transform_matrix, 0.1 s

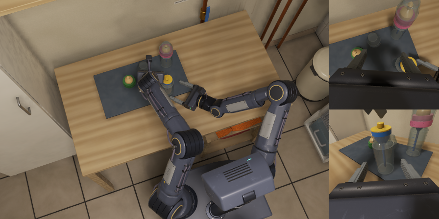R 539 -21 77, 74 62 -26, 65 -76 -1, 82. L 621 74 175, 55 -20 -81, -38 -92 -3, 85. Base. Camera -54 226 1659, 31 -10 -95, -33 -95 -1
right matrix: 0.202 0.646 0.736 0.539 0.164 -0.763 0.625 -0.021 0.966 -0.006 -0.260 0.077; gripper: 0.082
left matrix: 0.746 -0.380 0.547 0.621 -0.326 -0.925 -0.198 0.074 0.581 -0.031 -0.813 0.175; gripper: 0.085
base: 0.000 0.000 0.000

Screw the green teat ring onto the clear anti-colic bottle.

right matrix: 0.202 0.646 0.736 0.539 0.164 -0.763 0.625 -0.021 0.966 -0.005 -0.260 0.077
left matrix: 0.842 -0.411 0.351 0.650 -0.393 -0.911 -0.125 0.119 0.371 -0.033 -0.928 0.151; gripper: 0.084
